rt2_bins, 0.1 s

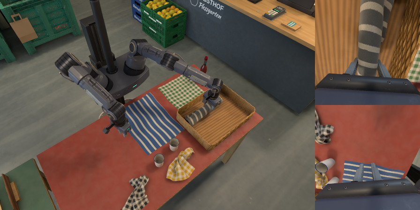R 508 -236 171, -1 0 -100, -97 -25 0, 22. L 638 358 53, -2 0 -100, -100 1 2, 53. Base. Camera 1085 -428 1216, -47 36 -80, 62 78 -1

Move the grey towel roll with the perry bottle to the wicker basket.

0 128 128 128 128 128 128 204 123 128 126 128 131 128 155 128 128 128
